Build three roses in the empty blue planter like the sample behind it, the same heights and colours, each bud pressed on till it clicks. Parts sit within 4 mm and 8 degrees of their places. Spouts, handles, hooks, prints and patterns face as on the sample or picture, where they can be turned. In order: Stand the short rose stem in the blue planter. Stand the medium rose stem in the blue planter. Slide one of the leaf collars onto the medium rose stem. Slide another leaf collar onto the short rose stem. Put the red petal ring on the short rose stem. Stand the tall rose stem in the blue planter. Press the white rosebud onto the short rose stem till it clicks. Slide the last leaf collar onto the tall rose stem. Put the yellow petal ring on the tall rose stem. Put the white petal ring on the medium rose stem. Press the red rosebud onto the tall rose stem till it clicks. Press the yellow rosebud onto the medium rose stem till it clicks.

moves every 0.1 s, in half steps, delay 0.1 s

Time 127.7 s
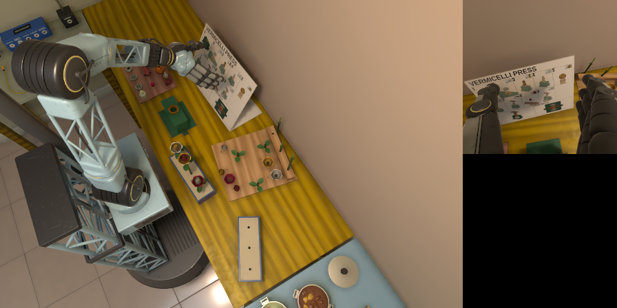C566 R467760463568564534532516407152t500408676i530590678m500590678r470590678e400635359

hold
Ri500503499r500503499
Ri500513494r500513494
Ri500520490r500520490
Ri500527483r500527483
Ri500521485r500521485
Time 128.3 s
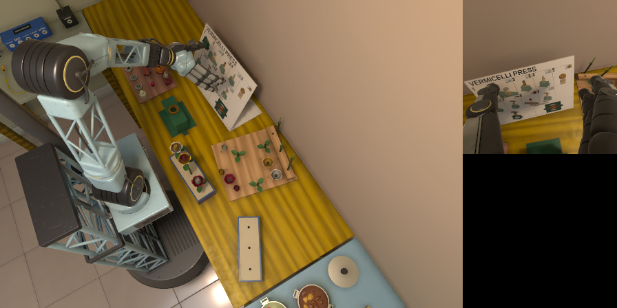C566 R467760463568564534532516407152t500408676i530606671m500590678r470606671e400635359

Ri500513490r500513490
Ri500507494r500507494
hold
Ri500501499r500501499
R500496500
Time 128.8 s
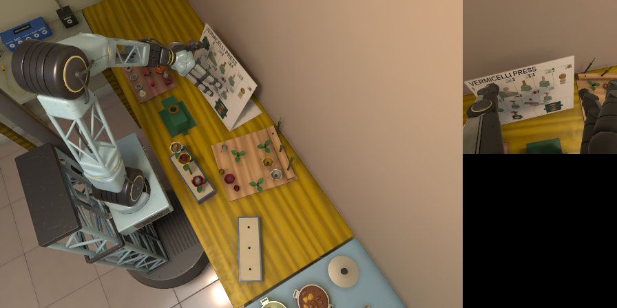C566 R467760463568564534532516407152t500407676i530624657m500590678r470624657e400635359

R500488500e500488500
R500476500e500474502
R500464500e500462502
R500456498e500458498
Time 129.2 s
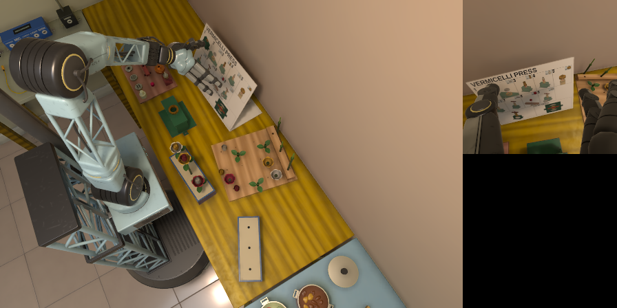C566 R467757463569564534532516407152t500407676i530625657m500590678r470625657e400630359

R500446498e498454492
R500448500e498454494
R500454500e500456498
R500460500e502458500
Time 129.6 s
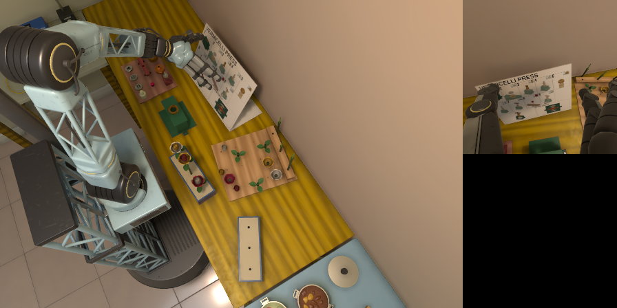C566 R466746463568564534532516407152t500407676i530625657m500590678r470625657e400620358

R500458500e500458500
R500456500e500458500
R500456500e500458498
R502460498e500458500
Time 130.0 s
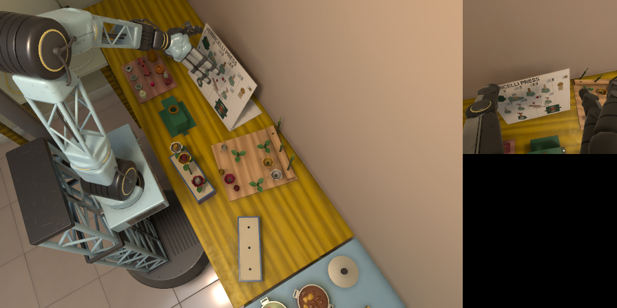C566 R466738463568564534532516407152t500407676i530625657m500590678r470625657e400614358

R500460498e500458502
R500460500e500458502
R500460500e500458502
R500458500e500458500
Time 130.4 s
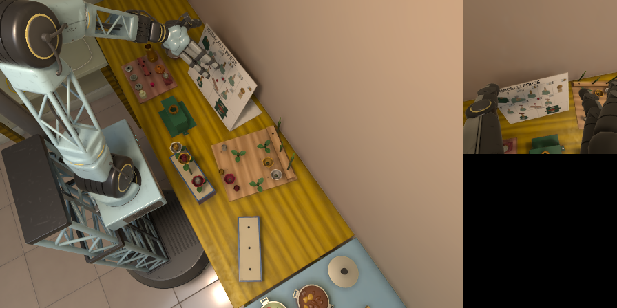C566 R466729463568564534532516407152t500407676i530625657m500590678r470625657e400605358

R500458500e500458500
R500456500e500458500
R500458500e500458500
R500464500e500460504
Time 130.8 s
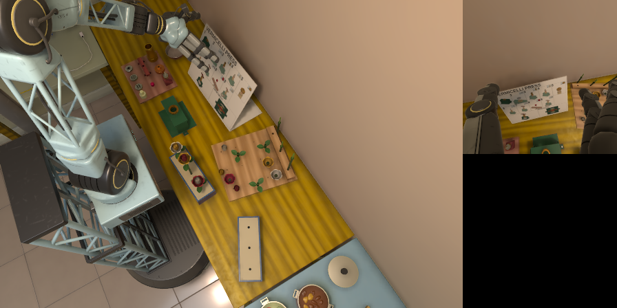C566 R466720463568564534532516407152t500407676i530625657m500590678r470625657e400596358

R500474498e502464510
R500486500e502478508
hold
hold
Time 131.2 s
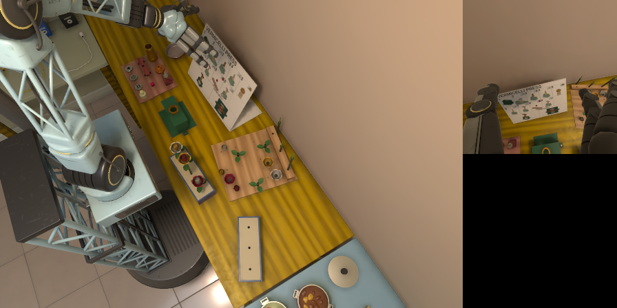C566 R466714463568564534532516407152t500407676i530625657m500590678r470625657e400589359

hold
hold
hold
B496500500
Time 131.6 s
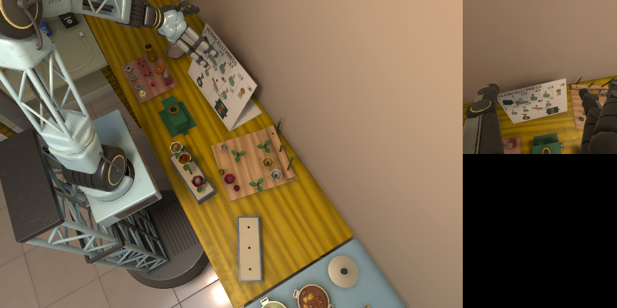C566 R466714463568564534532516407152t500407676i530625657m500590678r470625657e400589359

B485500500
B470500501
B456500501
B446500501
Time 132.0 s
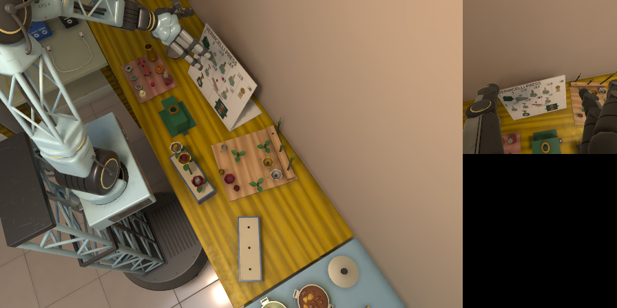C566 R459715459568565534532516407152t500407676i530625657m500590678r470625657e395589356

B441500501
B440500502
B444500502
B451500501
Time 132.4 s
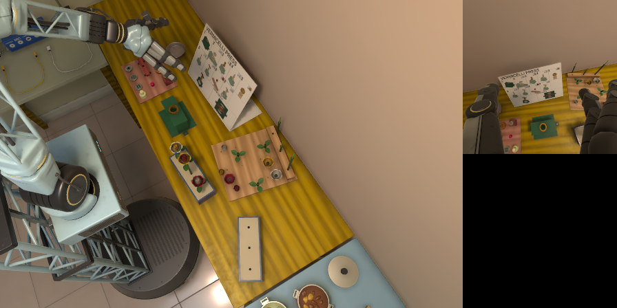C566 R434714445568564535532516407152t500407676i530625657m500590678r470625657e368589341

B462500501
B477500501
B491500501
hold
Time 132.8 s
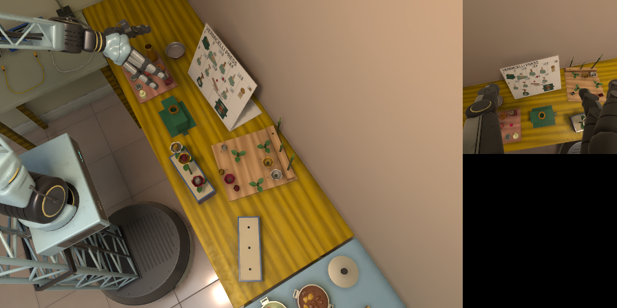C566 R424714440568564535533516407152t500407676i530625657m500590678r470625657e359589336

hold
hold
hold
hold
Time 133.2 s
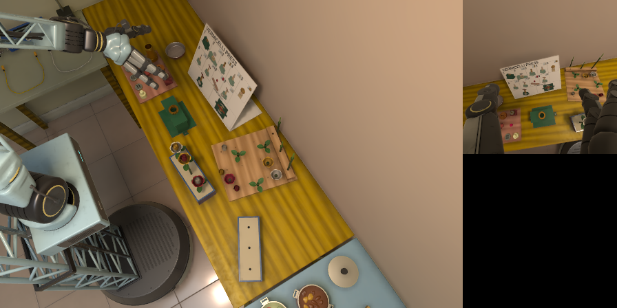C566 R424714440568564535533516407152t500407676i530625657m500590678r470625657e359589336

R502502500
R502502498502504502500
R502504496504506504500
R504506496506506506500
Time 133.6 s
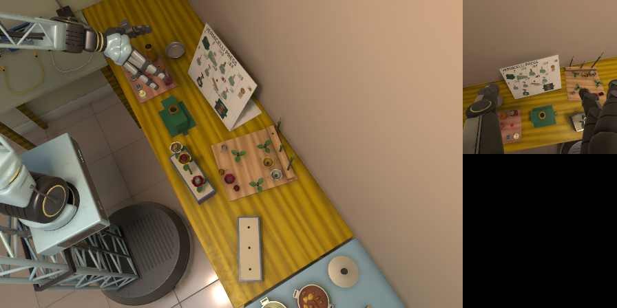C566 R425715440568565534530517406152t500407676i530625657m500590678r470625657e359589336

R506510496506508508500
R506510496508510508500
R506512496508512510500
R506514492510516510500
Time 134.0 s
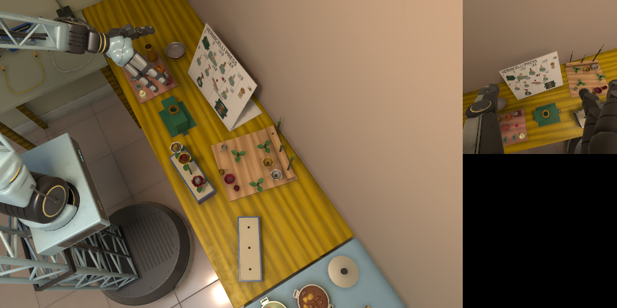C566 R426717439566567533522524406152t500407676i530625657m500590678r470625657e360589337

R508516492512518512500
R508518492512518514500
R510518492514520516500
R510518490516522516500
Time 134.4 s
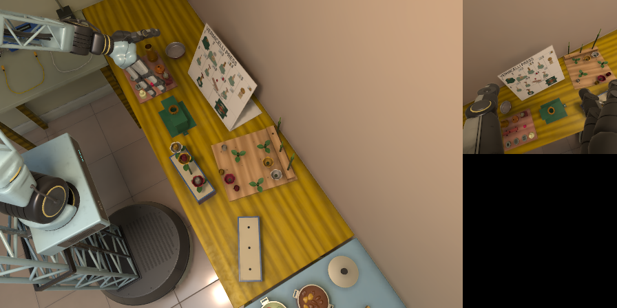C566 R427721438564571530506535406152t500407676i530625657m500590678r470625657e361590339

R510520490516524516500
R510522490516528518500
R512524490518530518500
R514524490520530520500
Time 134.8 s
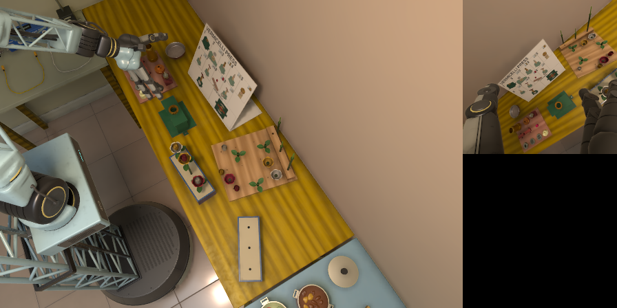C566 R429725436561574527486544412152t500407676i530625657m500590678r470625657e362590341

R514524488520532520500
R512524488522536520500e518504508
R512526490522538522500
R514526490524538522500
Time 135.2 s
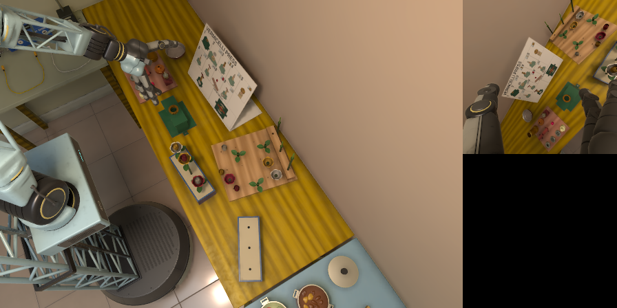C566 R432731433556579524454554430152t500407676i530625657m500590678r470625657e366591343

R516526490524540522500
R514526490524544522500
R516524490526546522500
R516526490526546524500e524506508
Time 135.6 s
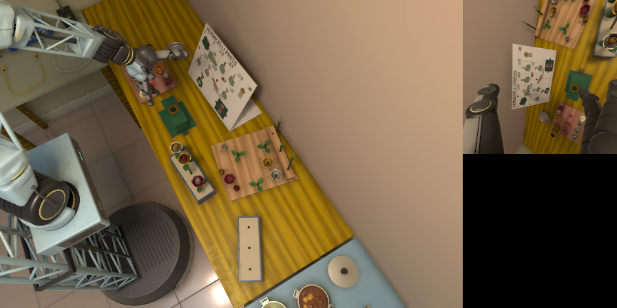C566 R435736432551583523430555455152t500407676i530625657m500590678r470625657e368592346

R518526488526548524500e528506508
R520526490526550524500e524506508
R518524492528552522500e522506510
R518524492528552522500
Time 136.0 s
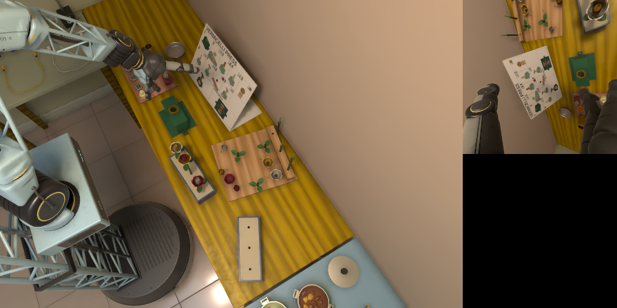C566 R438742430544587522411546496152t500407676i530625657m500590678r470625657e373593348

R522524490528554524500
R524522492528556524500
R524520494528556524500e526508506
R524520494528556522500e530510504
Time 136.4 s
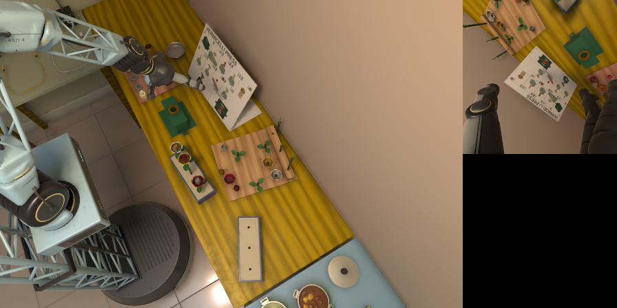C566 R443747428539589524413527541152t500407676i530625657m500590678r470625657e377595350

R528520492528558522500e530510504
R530520492528560522500e528508506
R530518492528560522500
R532518492530560522500
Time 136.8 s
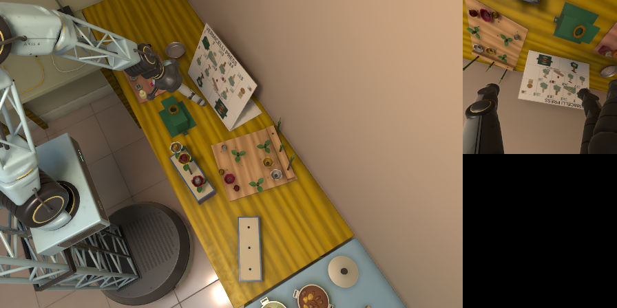C566 R449752426534590527442498581152t500407676i530625657m500590678r470625657e384597352

R534516492530560522500
R536514490528560522500
R536514490528560522500
R538514490530560522500
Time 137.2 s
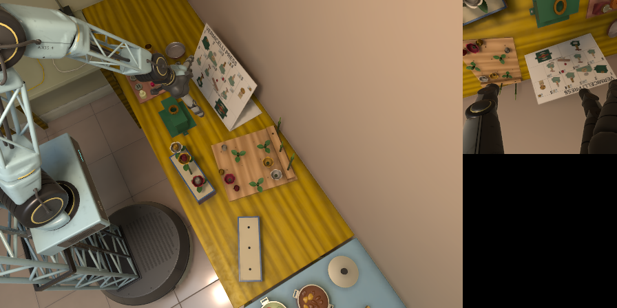C566 R457755425533589531486472595152t500407676i530625657m500590678r470625657e390599353

R540512488530560520500
R542512486528560520500
R542512486528560520500
R544510484528558520500
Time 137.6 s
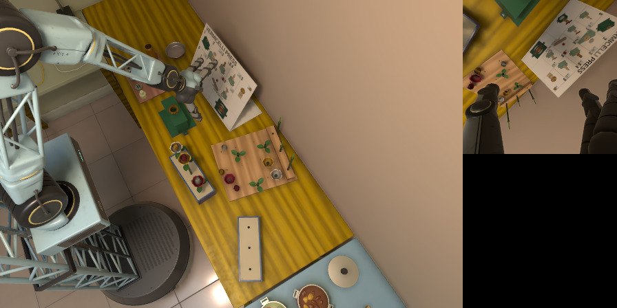C566 R466758422534587535533454582152t500407676i530625657m500590678r470625657e397602352

R544510482528556518500e528510496
R546510480528556518500e524510500
R546510480528558518500
R548508478530558518500
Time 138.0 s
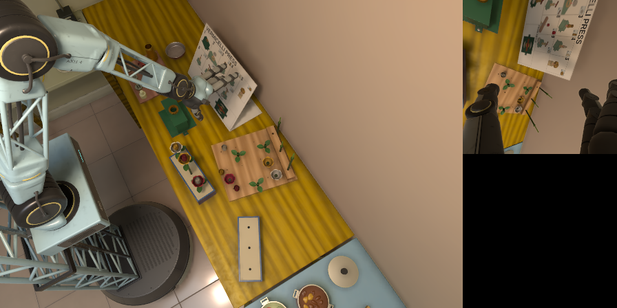C566 R475760419537585537568448551152t500407676i530625657m500590678r470625657e403604352

R546508476528556518500
R544508474526552516500e524510494
R542506476526550514500e520510498
R542506476526548514500e520510496
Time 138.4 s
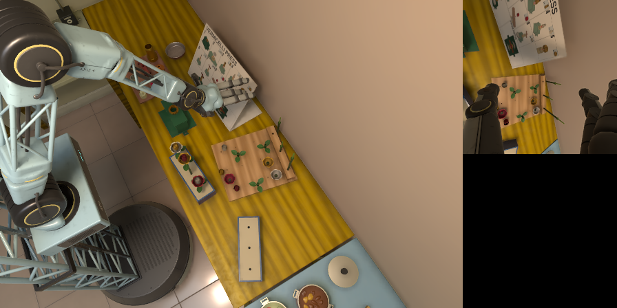C566 R484761414541583538586451514152t500407676i530625657m500590678r470625657e407605350

R542506472526548512500e522510494
R542506470524546512500e522510494
R540504472524544510500e520508494
R538506472522540510500e518510494
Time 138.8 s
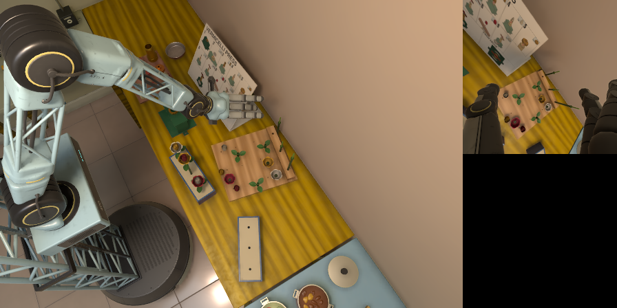C566 R493762409547580538588460474152t500407676i530625657m500590678r470625657e412607349

R534506472522538510500e518510494
R534504472522538508500
R532504472520536508500
R530504472518532508500
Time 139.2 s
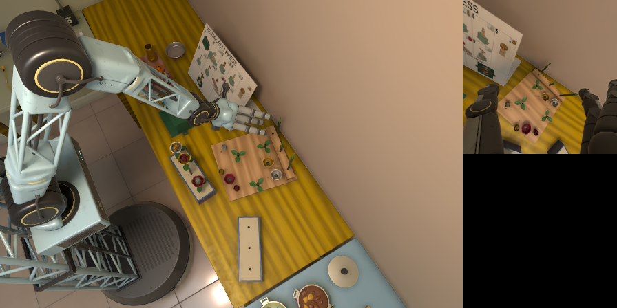C566 R500763403552577536579473444152t500407676i530625657m500590678r470625657e416609347

R528504474518530506500e512506496
R524504476516528504500
R520504478514526504500
R522502476514524504500
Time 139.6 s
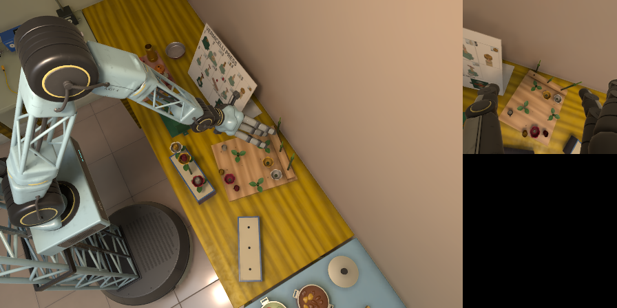C566 R507764397557575534563486424152t500407676i530625657m500590678r470625657e420611345

R520502478514522504500
R516502482512518504500e508504500
R514502486510516502500e504504504
R512502488508514502500
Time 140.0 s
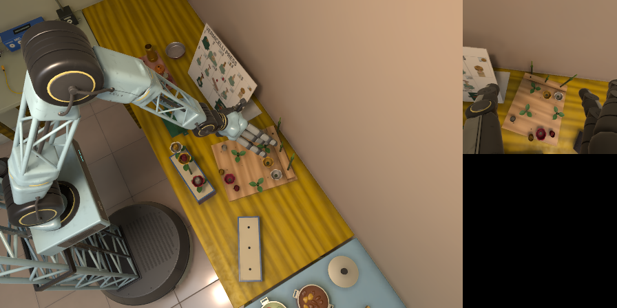C566 R510765393559574533553495416152t500407676i530625657m500590678r470625657e422612344

R510502486506512502500
R508502490504510502500
R504502494504506500500
R502500496502504500500
